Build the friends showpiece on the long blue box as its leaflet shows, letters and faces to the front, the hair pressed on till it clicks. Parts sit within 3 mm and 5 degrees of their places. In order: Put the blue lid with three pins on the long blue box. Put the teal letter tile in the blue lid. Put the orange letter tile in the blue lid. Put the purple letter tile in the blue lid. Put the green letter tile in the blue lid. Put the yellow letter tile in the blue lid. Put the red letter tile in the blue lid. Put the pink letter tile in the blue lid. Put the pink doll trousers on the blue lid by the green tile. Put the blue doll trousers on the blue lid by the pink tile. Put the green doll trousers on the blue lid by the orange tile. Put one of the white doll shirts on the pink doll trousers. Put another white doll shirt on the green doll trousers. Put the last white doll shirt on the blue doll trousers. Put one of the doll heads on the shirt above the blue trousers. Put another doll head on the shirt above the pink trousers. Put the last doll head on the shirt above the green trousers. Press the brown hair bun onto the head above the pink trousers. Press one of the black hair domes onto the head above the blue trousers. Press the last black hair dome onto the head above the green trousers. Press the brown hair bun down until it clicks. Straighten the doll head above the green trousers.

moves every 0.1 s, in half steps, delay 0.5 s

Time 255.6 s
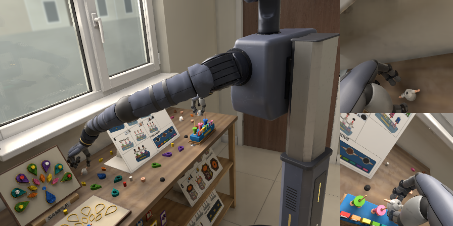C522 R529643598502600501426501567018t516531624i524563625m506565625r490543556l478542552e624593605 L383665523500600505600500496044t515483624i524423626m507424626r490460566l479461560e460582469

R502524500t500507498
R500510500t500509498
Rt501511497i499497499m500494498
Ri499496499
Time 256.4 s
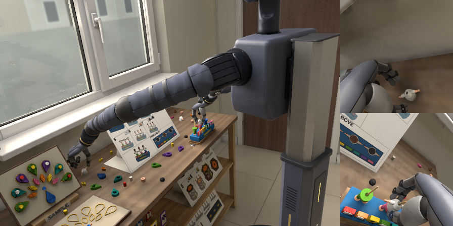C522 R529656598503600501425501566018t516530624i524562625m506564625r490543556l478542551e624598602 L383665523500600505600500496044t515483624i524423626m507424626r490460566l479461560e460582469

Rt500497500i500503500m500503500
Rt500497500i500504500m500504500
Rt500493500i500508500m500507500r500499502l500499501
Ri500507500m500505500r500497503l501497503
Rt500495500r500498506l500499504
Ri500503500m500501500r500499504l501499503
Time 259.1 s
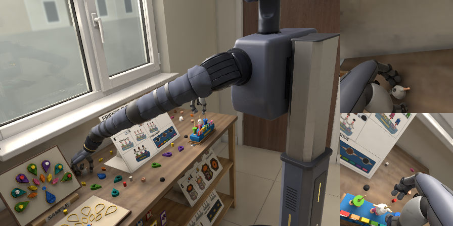C522 R529642598503600501425501566037t515521624i524573625m506573625r490540566l479540559e624592605 L383676525500600505600500508041t515482624i524425626m507425626r490460566l479461560e466590483

L500486500r500500497l501499497
L500480500r500500497
L500476500l500500498
L500478500r500500497l500500498
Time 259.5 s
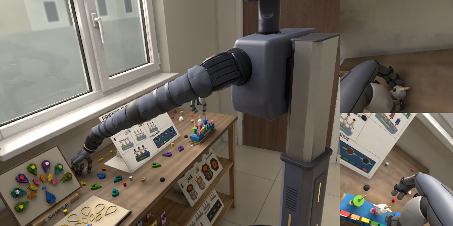C522 R529642598503600501425501566037t515521624i524573625m506573625r490540566l479539559e624592605 L383676525500600505600500508021t515471624i523435625m506434625r490460565l479461559e466590483

R500500500
Lr500499497l500499498
hold
hold
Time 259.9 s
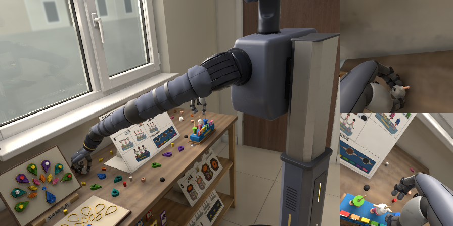C522 R529642598503600501425501566037t515521624i524573625m506573625r490540566l479539559e624592605 L383673525500600505600500508018t515469623i524437625m506435625r490460561l479460555e465589480

R521494511500486500500 L502470502500500494500r499499499l500499499
R545490523498470500500 L504438504503502486500
R570492536498454502500 L506402504503504480500e474442466
R584500541498442504500 L510384509503504474500r500498499l500499499e479436475
R588516543498438504500 L513374511504506472500e481438483
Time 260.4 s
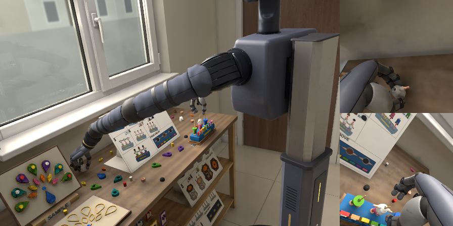C522 R529642598503600501425501566037t515521624i524573625m506573625r490540566l479539559e624592605 L383671525500600505600500508018t515469623i524437625m506435625r490459557l479460553e463587478

R578532538496440502500 L517376515504508472500
R558540529498454502500 L521378517504508472500
R539536522498468502500 L529382520501508474500
R521522511498484502500 L541386524499510478500
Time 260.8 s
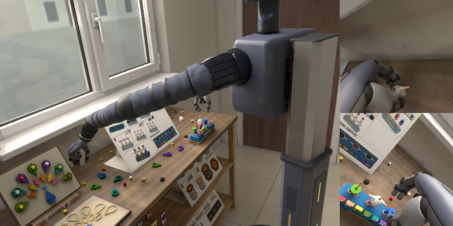C522 R537641603503600501413502550037t515521624i524573625m506573625r490540566l479540559e637587607 L384659526508599507599491507018t515469623i524437625m506435625r490459557l478459552e460580473

R508506504 L554392531499512482500
R502502500500498500500 L570402536499514486500e498460492
L584416539498514492500e497462482
L596434539500514498500
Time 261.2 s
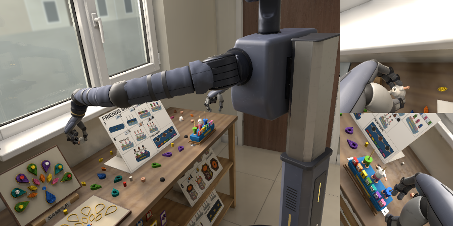C522 R553646611500600501401500511037t515521624i524573625m506573625r490540566l479540559e654579606 L388633529528596509596472502018t515469623i524437625m506435625r490457556l478458551e457568470

L608452544500516502500
L616468544500514506500
L620482545501512510500
L622496545503512512500e500498498
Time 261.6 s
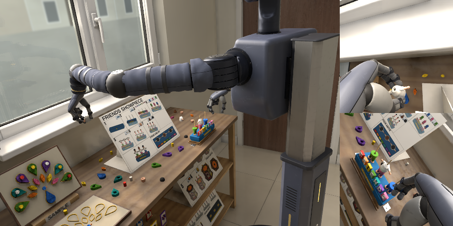C522 R556649612500600500400500503037t515521624i524573625m506573625r490540566l479540559e656578605 L400610536540591506591460494018t515469623i524437625m506435625r490457556l478458551e456559470

L622504543503510512500e499498510
L622512543503510512500e501502522
L620520543505508514500e502506534
L620526543505508514500e504506544
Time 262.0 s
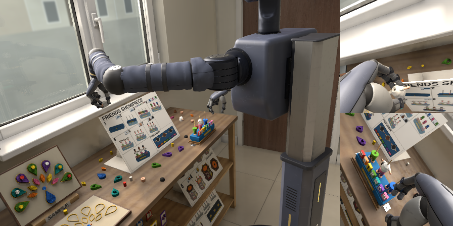C522 R556649612500600500400500503037t515521624i524573625m506573625r490540566l479540559e656578605 L422598544539592501591462484018t515469623i524437625m506435625r490457556l478458551e456555465

R500498500 L618528541505508512500
L616534540505508512500
L614540540503506512500
L612546542503506512500e527520590
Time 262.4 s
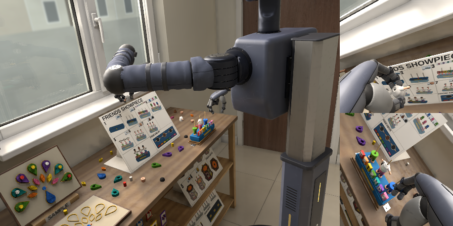C522 R556649612500600500400500503037t515521624i524573625m506573625r490540566l479540559e656578605 L447599554529596501593472476018t515469623i524437625m506435625r490457556l478458551e456555467

L610550544505506510500e533522590
L608556544505506510500e541530590
L604560544503506510500e551536593
L598564543504504508500t499489497i499506498m501506498e559540589
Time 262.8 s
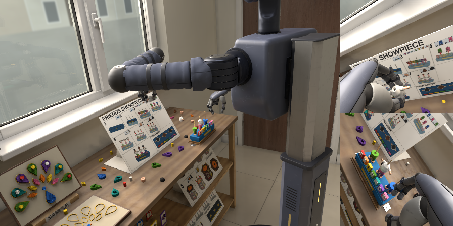C522 R556649612500600500400500503037t515521624i524573625m506573625r490540566l479540559e656578605 L472605563519598503594483470018t515469623i524437625m506435625r490457556l478458551e457557478

L594570543502504508500e564544582
L586572541502504506500e566542572
L574572538502504504500
L547564525
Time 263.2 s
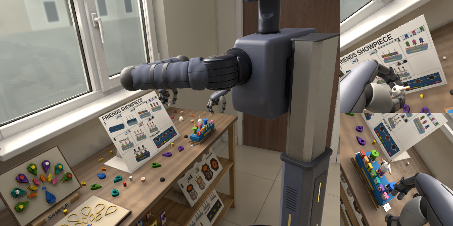C522 R556649612500600500400500503037t515521624i524573625m506573625r490540566l479540559e656578605 L495616573510599506594492466018t515469623i524437625m506435625r490457556l478458551e464563497

L520554509500502502500
L504532502t502489497i499504499
hold
hold
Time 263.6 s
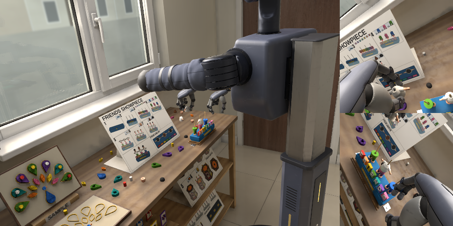C522 R556649612500600500400500503037t515521624i524573625m506573625r490540566l479540559e656578605 L515631582504600506593498463018t514469623i524437624m507435625r490457556l478458551e477571516

hold
L498500498502496500500
L498502498502494500500
L498504500502492502500
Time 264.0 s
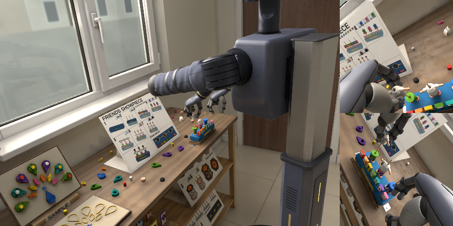C522 R556649612500600500400500503037t515521624i524573625m506573625r490540566l479540559e656578605 L521642586503600506592500461018t514469623i524437624m507435625r490457556l478458551e484578520

L500504500502492502500
L502512500
L502522500
L500540500e508514500
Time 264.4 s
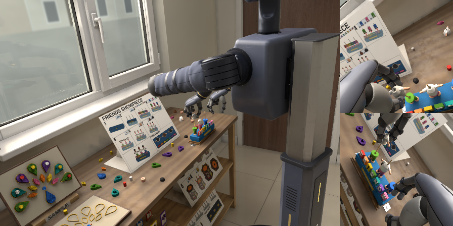C522 R556649612500600500400500503037t515521624i524573625m506573625r490540566l479540559e656578605 L521642586503600507593500462018t514469623i523437624m507435625r490457556l478458551e484578520

L498556498e510522499
L500554498e510524497
L500538500
L500518500t502488497i499505499
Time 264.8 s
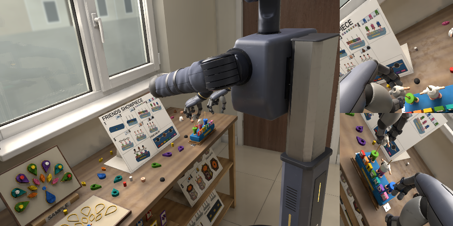C522 R556649612500600500400500503037t515521624i524573625m506573625r490540566l479540559e656578605 L521644586502600508594501467018t514469623i523437624m507435625r490457556l478458551e485580521

hold
L500500500
hold
Lt501492498i499504499m499505499
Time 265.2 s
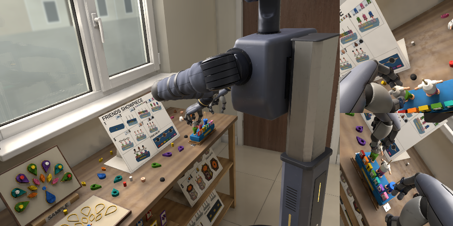C522 R556649612500600500400500503037t515521624i524573625m506573625r490540566l479540559e656578605 L521654586502600508594501467018t514469623i523437624m507435625r490457556l478458551e487584520

Lt500497500i500501500m500502500
Lt500501500i500499500m500499500
Lt500502500i500498500m501498500
Lt500503500i500496500m500496500
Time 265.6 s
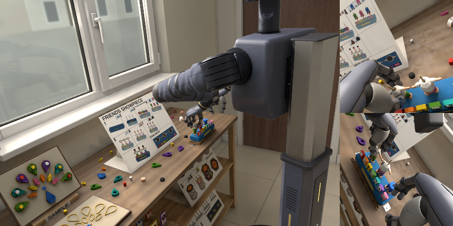C522 R556649612500600500400500503037t515521624i524573625m506573625r490540566l479540559e656578605 L521656586502600508594501467018t515469624i523437625m507435625r490457556l478458551e488586520

Lt500504500i500495500m500496500
Lt500507500i500493500m500494500r500502504l501502502
Lm500496500r500501503l500501503
Lt500505500i500496500r500502507l500501504
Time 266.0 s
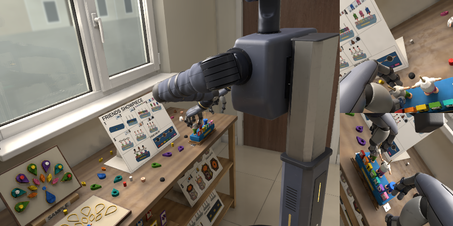C522 R556649612500600500400500503037t515521624i524573625m506573625r490540566l479540559e656578605 L521656586502600508594501467020t515470624i524436625m507434625r490457556l478458551e488586520

Lr500500504l500501503
L500496500r500500504l501502504
L500476500r500500502l501502503
L500452500r500500502l501501503
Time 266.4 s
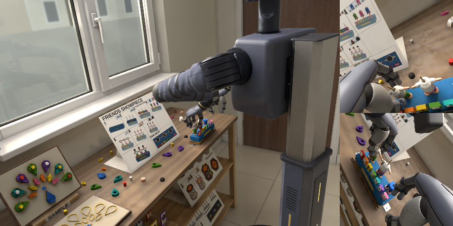C522 R556649612500600500400500503037t515521624i524573625m506573625r490540566l479540559e656578605 L521656586502600508594501467030t515475624i524431625m507429625r490457557l478458551e488586520

L498432498r500500502
L490422491498500500500r500500502e478456501
L469430478492500504500r500501501l500500501e466450490
L452446463488500503500r500501501
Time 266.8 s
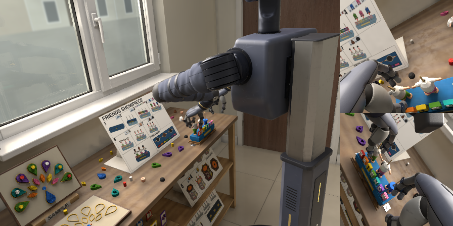C522 R556649612500600500400500503037t515521624i524573625m506573625r490540566l479540559e656578605 L521656586502600508594501467037t515479624i524427625m507427625r490459563l478460556e488586520

L448464461488500501500
L454480467492500500500
L473492480
hold
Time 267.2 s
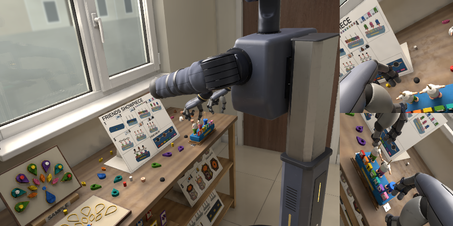C522 R556649612500600500400500503037t515521624i524573625m506573625r490540566l479540559e656578605 L520643585501600508594501467037t515479624i524427625m507427625r490459565l479461559e485579520

R502500500
hold
hold
B500500495
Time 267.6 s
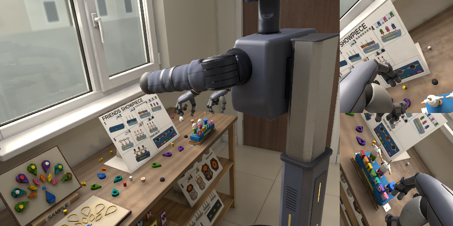C522 R556649612500600500400500503037t515521624i524573625m506573625r490540566l479540559e656578605 L510634577500600501594500466037t515479624i524427625m507427625r490460566l479461559e476573514

B500500486
B500500475
L504500502 B500500465
R504500502 B500500456
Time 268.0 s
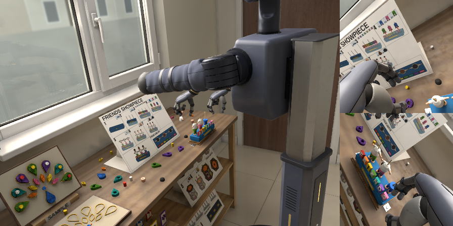C522 R556649612500600500400500503037t515521624i524573625m506573625r490540566l479540559e656578605 L509634577500600500594500466038t515479624i524427625m507427625r490460566l479461559e475573513

R504500500500502500500 B500500448
B500500441
L502498500 B500500434
B500500428
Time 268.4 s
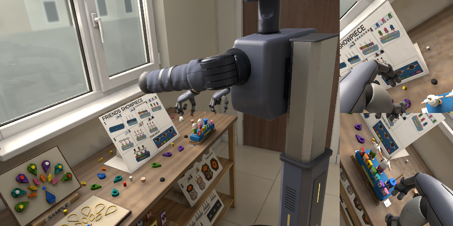C522 R560649613500600500400500507037t515521624i524573625m506573625r490540566l479540559e660578603 L513634580500600500593500463038t515479624i524427625m507427625r490460566l479461559e477573517

R502500500 B500500423
B500500421
B500500419
B500500418
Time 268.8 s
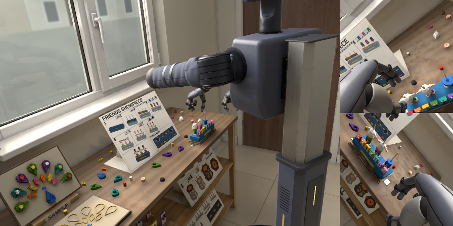C522 R581649617500600500403500523037t515521624i524573625m506573625r490540566l479540559e678578591 L528634591500600500586500450038t515479624i524427625m507427625r490460566l479461559e483573534

B500500418
B500500421
B500500424
B500500429
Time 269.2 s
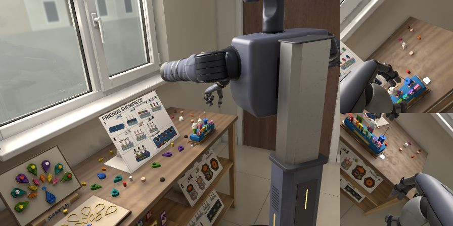C522 R611649616500600500410500544037t515521624i524573625m506573625r490540566l479540559e700578569 L555634603500600500573500432038t515479624i524427625m507427625r490460566l479461559e498573558

B500500434
B500500441
B500500449
L498500500 B500500457
